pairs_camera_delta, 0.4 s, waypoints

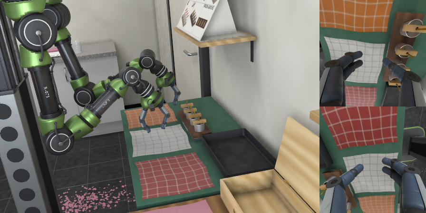R -17 81 1335, 12 92 37, -99 15 -7, 42, tips 0 -30 146, 12 29 147, -12 29 147. L 38 -16 1570, 11 93 36, 98 -15 10, 45, tips 0 31 145, 12 -32 147, -12 -30 147. Base. Camera 695, -10 -92 -37

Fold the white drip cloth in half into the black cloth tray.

R: position x=+22 y=+64 z=+55 rotation rx=-0.3 ry=+0.0 rz=+0.9 grip=+1 thumb thumb_x=+0 thumb_y=+0 thumb_z=+0 index index_x=+0 index_y=+0 index_z=+0 middle middle_x=+0 middle_y=+0 middle_z=+0 | L: position x=-57 y=+84 z=+17 rotation rx=+0.8 ry=+0.3 rz=+0.7 grip=-3 thumb thumb_x=+0 thumb_y=-1 thumb_z=+0 index index_x=+0 index_y=+2 index_z=+0 middle middle_x=+0 middle_y=+1 middle_z=+0 | base forward=+0 left=+0 turn_left=+0.0
